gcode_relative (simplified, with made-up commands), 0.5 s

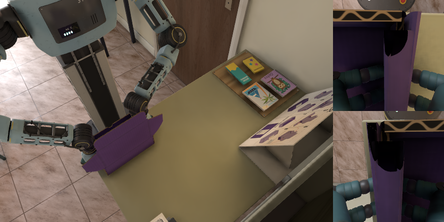R 399 -189 -14, 0 1 -100, 0 100 1, 3, tips 19 -10 107, 19 9 106, -19 9 106, -19 -10 107. L 396 23 -13, 0 0 -100, -2 100 0, 9, tips 19 15 107, 19 -10 107, -19 -10 107, -19 15 107. Base. Camera 901 -170 938, -47 29 -83, 59 81 -5

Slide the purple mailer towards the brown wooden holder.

T1 G91 G1 X11.1 Y20.5 Z3.1 A0.1 B-0.1 C-0.6 S0.0
T2 G91 G1 X15.4 Y21.0 Z6.0 A-0.1 B0.0 C-0.6 S0.0
T2 M100 (thumb) 0.0 -9.6 -9.2
T2 M100 (index) 0.0 13.4 -13.7
T2 M100 (middle) 0.0 13.0 -13.8
T2 M100 (ring) 0.0 -14.3 -13.7
